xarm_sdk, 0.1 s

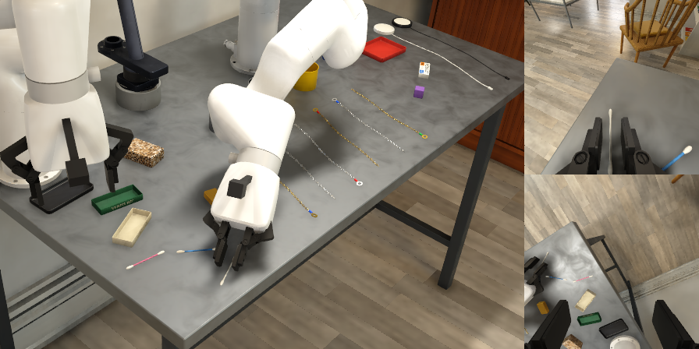R 422 -477 231, 7 2 -100, -48 -88 -5, 89. L 519 -254 31, 34 -75 -56, -91 -41 0, 22. Camera 1118 -951 855, -50 64 -58, 75 65 7
right.set_servo_cartesian([421.9, -476.7, 230.9, -177.3, -2.8, -28.9])
right.set_gripper_position(850)
left.set_servo_cartesian([518.5, -254.1, 31.2, -179.9, -55.7, -66.2])
left.set_gripper_position(210)

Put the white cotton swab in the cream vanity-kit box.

right.set_servo_cartesian([421.9, -476.8, 230.9, -177.3, -2.8, -28.9])
left.set_servo_cartesian([519.4, -253.9, 26.2, -179.7, -55.8, -66.2])
